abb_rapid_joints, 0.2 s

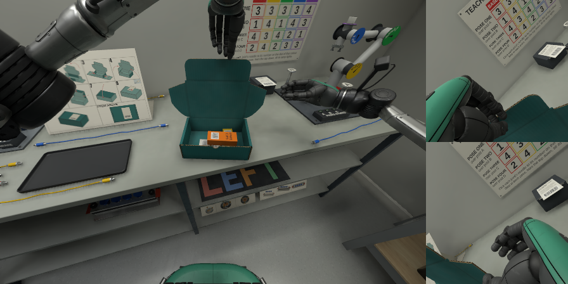R joints 54 64 -40 84 141 -41 13, 619 -251 190, 5 98 -18, 100 -5 -1, 35, tips 14 22 124, 21 72 126, 4 71 125, -12 72 121, -28 74 109. L joints 109 13 -69 85 49 -91 60, 602 -46 311, 26 -1 -96, -96 6 -26, 0, tips 15 -38 125, 21 -53 126, 4 -51 126, -13 -55 122, -28 -62 110. Torso joints 205. Base. Head 0 36. Camera 162 0 414, 70 0 -71, 0 -100 0
T_ROB_R: MoveAbsJ [54.1,63.6,-39.5,84.2,141.2,-41.1,12.8], vmax, fine, tool0;
T_ROB_R: g_MoveTo 34.5;
T_ROB_R: Set_thumb [14.4,22.1,124.3];
T_ROB_R: Set_index [20.7,71.8,125.6];
T_ROB_R: Set_middle [3.6,71.4,125.4];
T_ROB_R: Set_ring [-12.5,71.9,121.3];
T_ROB_R: Set_little [-27.7,74.3,109.0];
T_ROB_L: MoveAbsJ [109.5,13.0,-69.2,84.6,49.2,-90.7,60.3], vmax, fine, tool0;
T_ROB_L: g_MoveTo 0.0;
T_ROB_L: Set_thumb [15.4,-37.9,124.9];
T_ROB_L: Set_index [21.1,-53.4,125.9];
T_ROB_L: Set_middle [4.3,-51.1,125.9];
T_ROB_L: Set_ring [-12.8,-54.5,121.7];
T_ROB_L: Set_little [-27.7,-62.0,109.6];
Set_torso [204.6];
Set_base [0.0,0.0,0.0];
Set_head [0.0,35.6];

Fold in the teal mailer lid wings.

T_ROB_R: MoveAbsJ [56.0,61.5,-41.7,85.9,137.7,-37.9,15.9], vmax, fine, tool0;
T_ROB_R: g_MoveTo 34.2;
T_ROB_R: Set_thumb [14.3,22.2,124.8];
T_ROB_R: Set_index [20.7,71.0,125.6];
T_ROB_R: Set_ring [-12.5,71.2,121.2];
T_ROB_R: Set_little [-27.7,74.4,109.0];
T_ROB_L: MoveAbsJ [109.4,13.1,-69.2,84.6,49.2,-90.7,60.2], vmax, fine, tool0;
T_ROB_L: Set_thumb [15.4,-42.1,124.4];
T_ROB_L: Set_index [21.1,-49.4,125.4];
T_ROB_L: Set_middle [4.3,-50.7,125.8];
T_ROB_L: Set_ring [-12.7,-51.6,121.6];
T_ROB_L: Set_little [-27.7,-55.0,109.6];
